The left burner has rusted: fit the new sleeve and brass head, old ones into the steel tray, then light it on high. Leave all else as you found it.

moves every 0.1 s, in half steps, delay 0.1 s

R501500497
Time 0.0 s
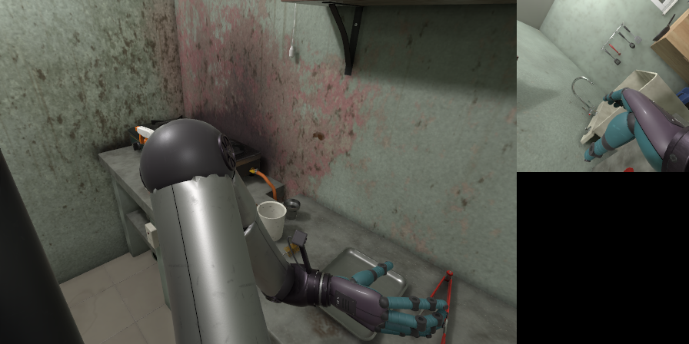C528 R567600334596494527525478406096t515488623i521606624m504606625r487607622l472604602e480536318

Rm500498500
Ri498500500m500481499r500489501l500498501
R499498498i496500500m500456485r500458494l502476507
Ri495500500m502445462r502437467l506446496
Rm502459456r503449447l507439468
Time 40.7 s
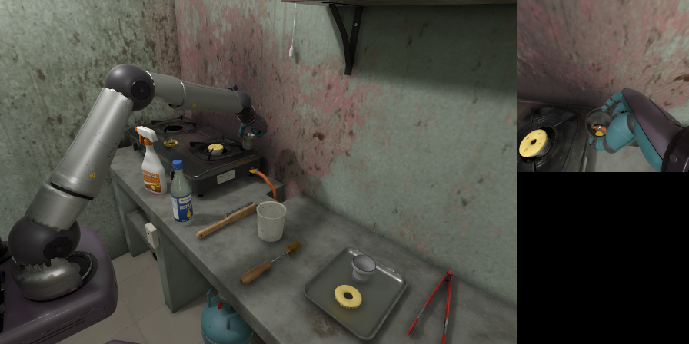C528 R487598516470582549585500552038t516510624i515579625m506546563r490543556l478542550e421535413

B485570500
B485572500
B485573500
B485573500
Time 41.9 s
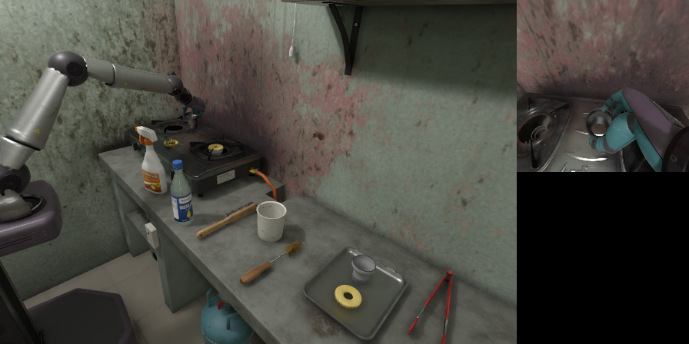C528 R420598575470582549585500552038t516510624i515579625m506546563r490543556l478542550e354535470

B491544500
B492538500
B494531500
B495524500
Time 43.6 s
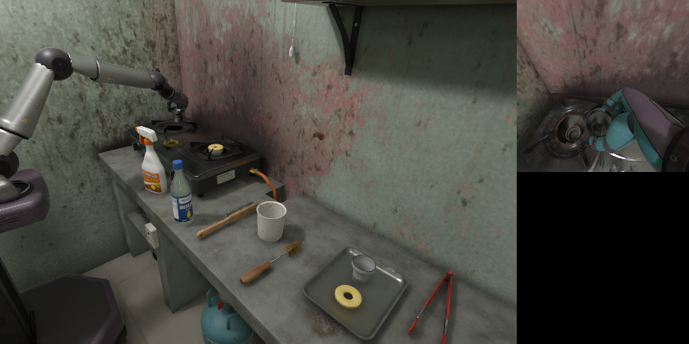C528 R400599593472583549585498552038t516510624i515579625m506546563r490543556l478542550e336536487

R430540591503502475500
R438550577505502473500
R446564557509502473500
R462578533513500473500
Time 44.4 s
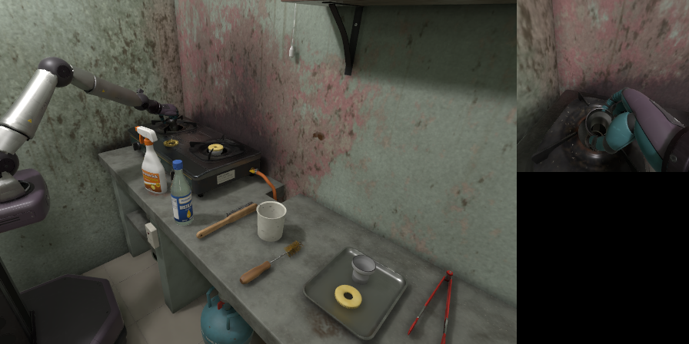C528 R386620612496583556581470550038t516510624i515579625m506546563r490543556l478542550e327545501

R497520495
R496512493
R490504492
R488500489
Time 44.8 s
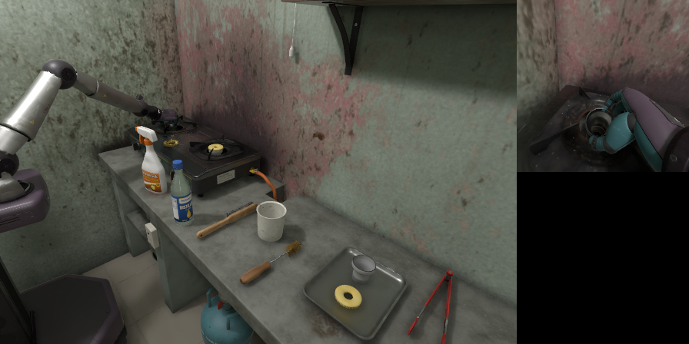C528 R385624612497582557581469549038t516510624i515579625m506546563r490543556l478542550e328546501

R486500490
R494502494497500507500
R503504501491500513500
R509506504488500519500t502520498
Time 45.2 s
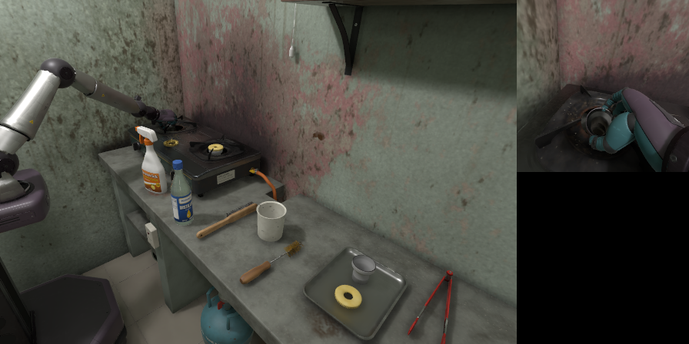C528 R384625611496583556582471550037t515510624i516580625m506546563r490543556l478542550e328545501

R510508505487500520500
R512508504488500522500
R513508506488500522500
R513508506488500522500
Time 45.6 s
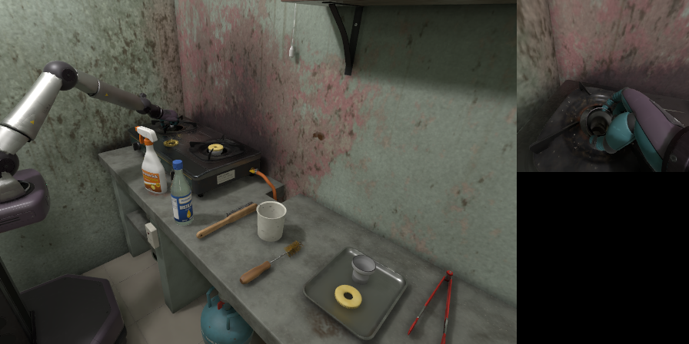C528 R386626612486585550584483551037t516510624i516580625m506546563r490543556l478542550e329548503

R513508506487500520500
R512510504487500517500
R509510504490500514500
R506508501
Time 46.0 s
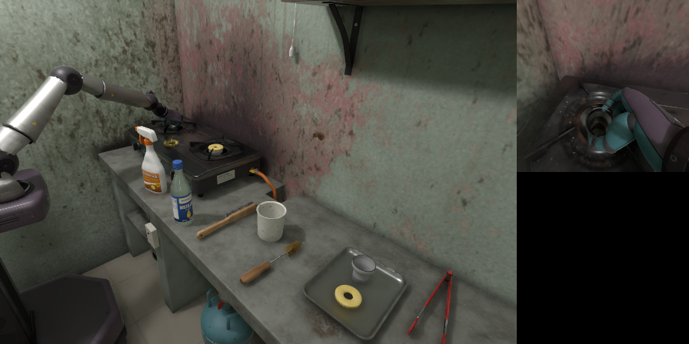C528 R388628613476587544585497552038t517510624i515579625m506546563r490543556l478542550e332553506

hold
hold
hold
R501498497t500511500i501489499
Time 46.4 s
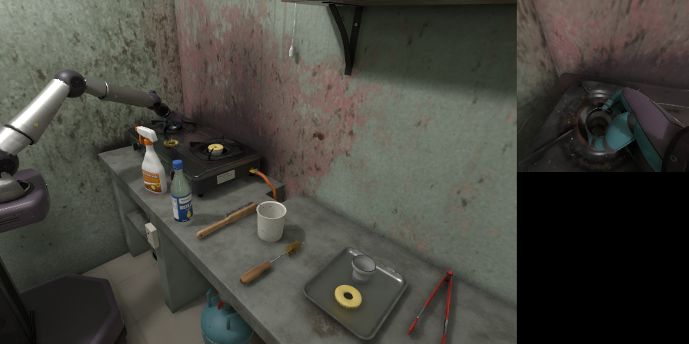C528 R388628613474587542586500552038t517510624i515579625m506546563r490543556l478542550e332554506

Rt500501500i500500501
Rt500498500i500502500
Rt500496500i500504500
Rt499493500i500507500m500499503r500499502l500499501
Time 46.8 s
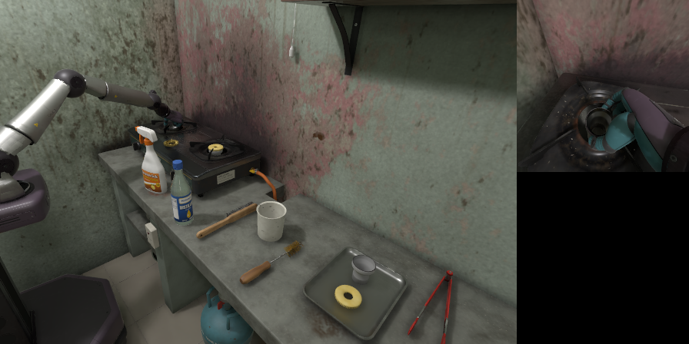C528 R388628613474587543586500552041t517509625i515583626m506546563r490543556l478542550e332554506

Rt498493500i500508500m500499506r500496504l501498505
Rt498493500i500504500r500499505l500499504
Rt498495499m500500506r500499503l501498504
R499492498t498501500i500499500m500499506r500500506l501499505
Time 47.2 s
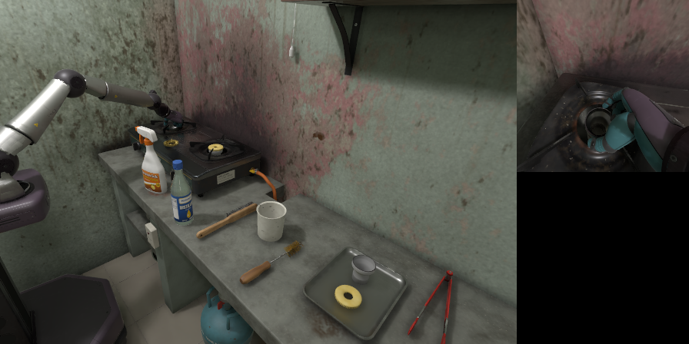C528 R388628613474587543586500552046t516505625i515587626m506544569r490541560l478540555e332554506

R499482498t499508500i500494500m500499503r500499504l501499503
R501454490t500515500i501488500m500500498r500501500l500501499
R502416473t500498500i500503500m500500502r500500502l500500502
R505400447503510501500l500500502
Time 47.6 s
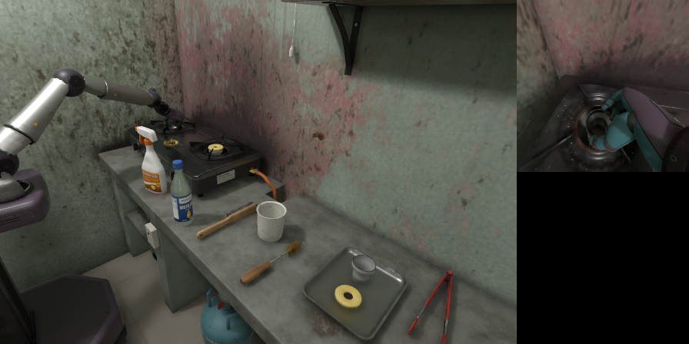C528 R388622612474587542585500552034t515514625i516580626m506544571r490541563l479540557e331551504

R506412423503524501500m500500503r500500502l500500502
R505444407503536501500r500500501l500500501
R505470402503542501500
R505486400504546500500
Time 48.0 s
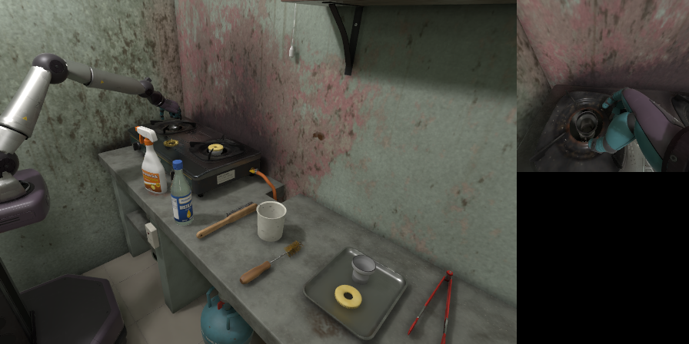C528 R389611599482586548593499537047t515505625i515589626m506544574r490541566l478539560e321538497

R505494400504548500500
R505494402504548500500
R505494402504548500500
R505494402504548500500
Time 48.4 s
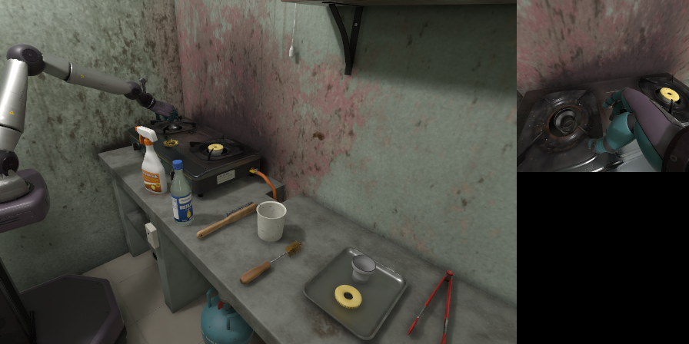C528 R391610583496584553600499510047t515504625i515589626m506544574r490540566l478539560e305534494

R505494402504548500500
R506494404504550500500
R506494404504550500500e406536519
R506494404503550498500
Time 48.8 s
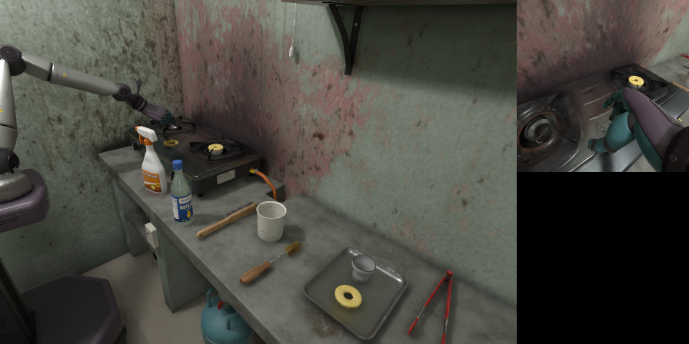C528 R392609567511583555598499481047t515504625i515589626m506544574r490540566l478539560e290536496

R504494405503548498500
R505494407503548498500
R505496407504548500500
R511514427503542501500
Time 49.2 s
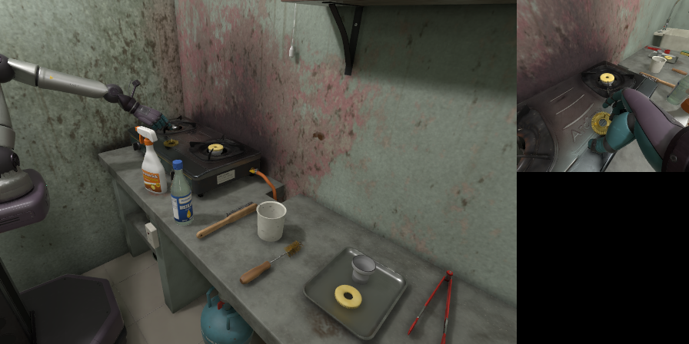C528 R394608551527581551589499454047t515504625i515589626m506544574r490540566l478539560e277543498

R519546462503530501500
R521558492500518500500
R515546502
R507518500500504500500
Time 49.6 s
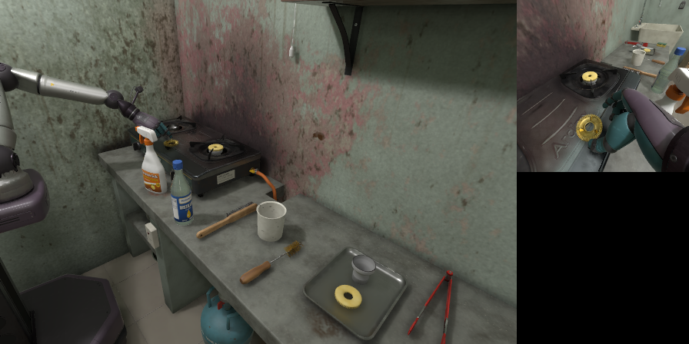C528 R397616546534581548582500442047t515504625i515589626m506544574r490540566l478539560e276552505

hold
hold
hold
R504514507499496498500t500496500i500504500
R510528512498494497500
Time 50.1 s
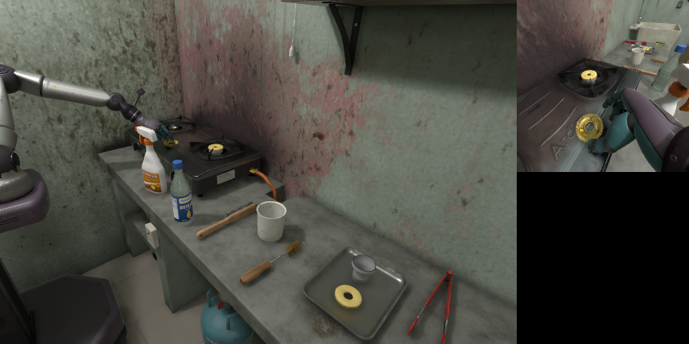C528 R397617546534581548581500442047t515504625i515589626m506544574r490540566l478539560e276552505

R515540519498494497500
R515538519
R512534516
R510526512
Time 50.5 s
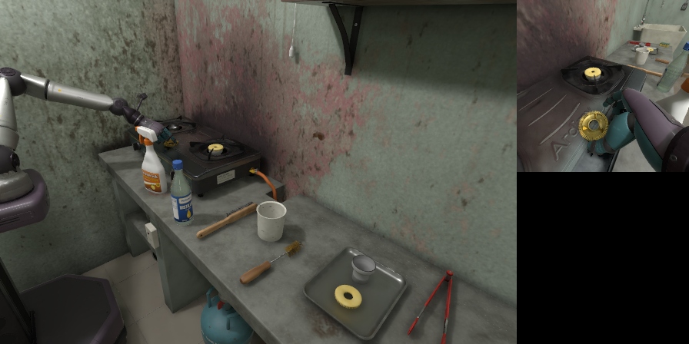C528 R400623550534581548583498444053t515501625i515592626m506544574r490540566l478539560e279556509

R507518507
R506512506
hold
hold
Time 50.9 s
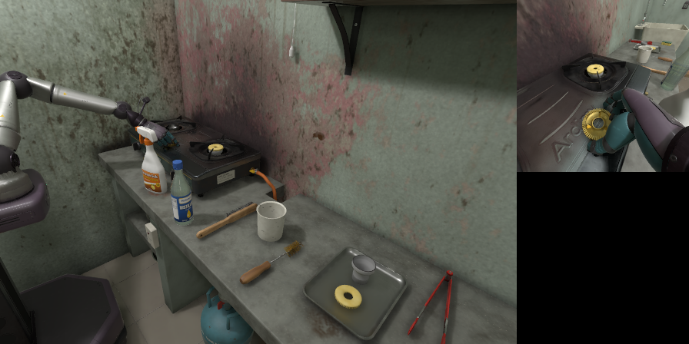C528 R401626551534581548583498444053t515500625i515592626m506544574r490540566l478539560e281558511

Rt500501500
hold
hold
hold
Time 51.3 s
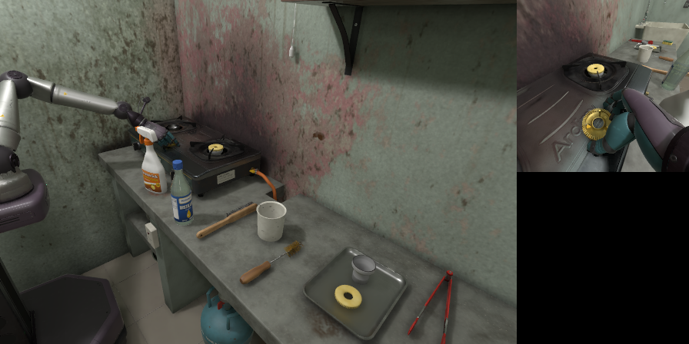C528 R401626552534581548583499444053t516500625i515592626m506544574r490540566l478539560e281558510

Rt499501499
Rt499503499i500499499
Rt499505500i500497500
Rt499508501i500496500
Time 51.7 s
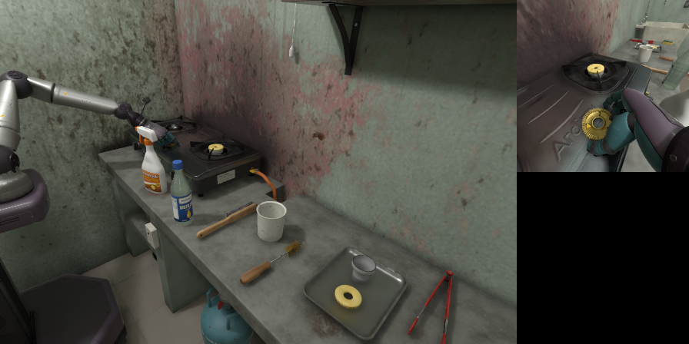C528 R401626552534581548583499444052t516501624i515592625m506544574r490540566l478539560e281558511

Ri500495500
hold
Ri499496500
Rt499505500i500495500
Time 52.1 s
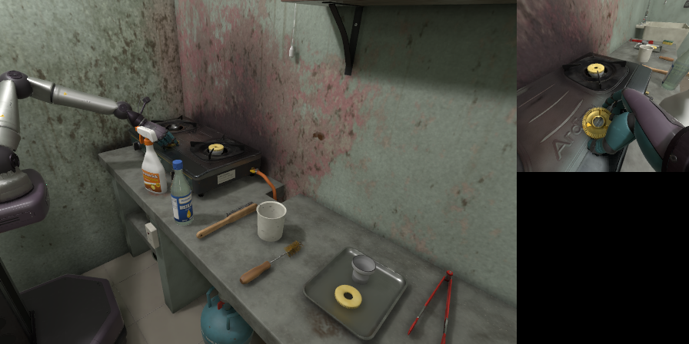C528 R401626552534581548583499444047t516503624i515586625m506544574r490540566l478539560e281558510

Ri500495500
Rt499500500i500495500
Ri500495500
Ri500495500
Ri500495500
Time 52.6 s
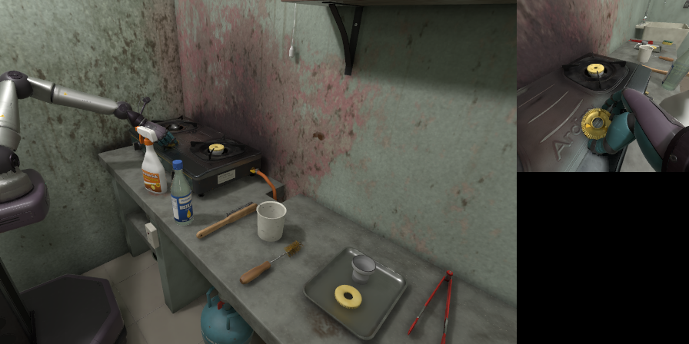C528 R401626552534581548583498444045t516503624i515581626m506544574r490540566l478539560e281558511

Rt499503500i500498500
Rt499510500i500492499m500500498r500500498l501500498
Rt500517500i501486498m500500497r500500497l501500497
Rt500520500i501483498m500500497
Rt500521499i501483497m500500497r500500497l501500497
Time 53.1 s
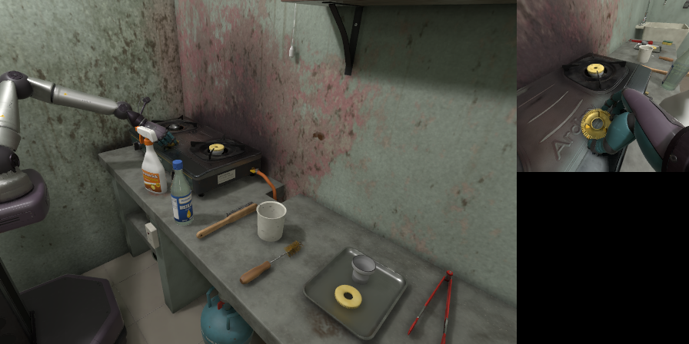C528 R401626552534581548583498444042t516504624i515579625m506544571r490540563l479539557e281558511

R500494496m500500497r500500497
R500484496m500500497l500500498
R499452498487490491500m500500497r500500497l500500498
R499414503474476481500
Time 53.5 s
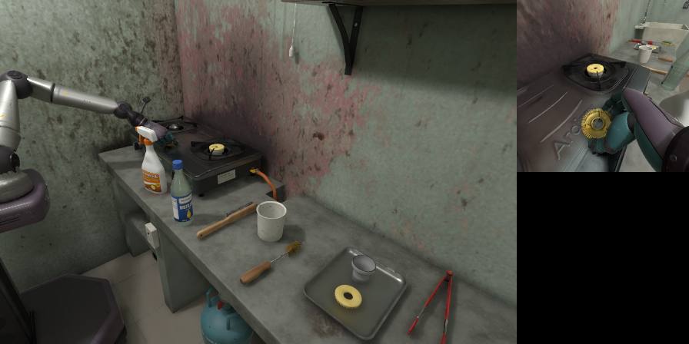C528 R401624552534581547584497445041t515506625i515579625m506544568r490540560l479539555e280557510

R500390504461462472500t501519499i502482497m500500497r500501497l500501498
R503386505458454467500
R503392505455448467500m500500497l500501498
R503400505456446464500m500501498r499501498
